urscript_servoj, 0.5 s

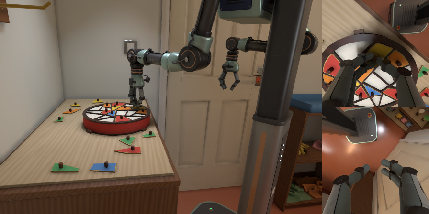R joints -46 -3 140 -2 -94 1, 181 -232 160, 0 0 -100, 100 -6 0, 25, tips 0 -22 146, 12 21 146, -12 21 146. L joints 8 -4 85 -4 -93 -7, 460 210 88, 0 0 -100, -99 12 0, 3, tips 0 11 145, 12 -12 147, -12 -7 145. Torso joints 939. Base. Camera -280 915 382, 61 -74 -29, -76 -65 3
servoj([-0.7942, -0.0602, 2.4354, -0.0418, -1.6360, 0.0100]) # right
rq_move(204) # right
set_thumb([0.000, -0.022, 0.146]) # right
set_index([0.012, 0.021, 0.146]) # right
set_middle([-0.012, 0.021, 0.146]) # right
servoj([0.1380, -0.0731, 1.4869, -0.0734, -1.6284, -0.1165]) # left
rq_move(249) # left
set_thumb([0.000, 0.011, 0.145]) # left
set_index([0.012, -0.012, 0.147]) # left
set_middle([-0.012, -0.007, 0.145]) # left
set_torso([0.939])
set_base([0.000, 0.000, 0.0000])

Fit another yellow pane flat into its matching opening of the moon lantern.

servoj([-0.7937, -0.0611, 2.4352, -0.0427, -1.6366, 0.0093]) # right
set_index([0.012, 0.021, 0.147]) # right
set_middle([-0.012, 0.021, 0.147]) # right
servoj([0.1364, -0.0721, 1.4717, -0.0725, -1.6100, -0.1171]) # left
rq_move(255) # left
set_thumb([0.000, 0.009, 0.144]) # left
set_index([0.012, -0.007, 0.146]) # left
